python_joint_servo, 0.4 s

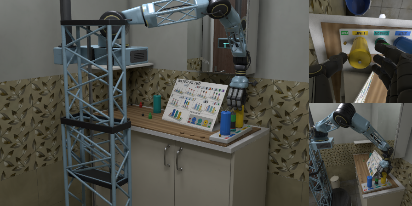R joints 61 75 45 84 -63 50 -168, 689 -406 1034, 0 1 -100, -100 10 0, 63, tips 0 -44 176, 30 41 178, 0 42 178, -30 42 178. Torso joints 853. Base. Camera -1356 -1179 1493, 81 54 -20, 56 -83 0
arm.servo_j([1.062, 1.304, 0.786, 1.464, -1.107, 0.866, -2.931])
arm.gripper.move(0.063)
arm.move_thumb(0.000, -0.044, 0.176)
arm.move_index(0.030, 0.041, 0.178)
arm.move_middle(0.000, 0.042, 0.178)
arm.move_ring(-0.030, 0.042, 0.178)
torso.move(0.853)
base.move(0.000, 0.000, 0.000)

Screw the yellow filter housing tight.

arm.servo_j([1.058, 1.308, 0.787, 1.452, -1.103, 0.871, -2.935])
arm.gripper.move(0.037)
arm.move_thumb(0.000, -0.039, 0.175)
arm.move_index(0.030, 0.031, 0.178)
arm.move_middle(0.000, 0.036, 0.178)
arm.move_ring(-0.030, 0.030, 0.178)
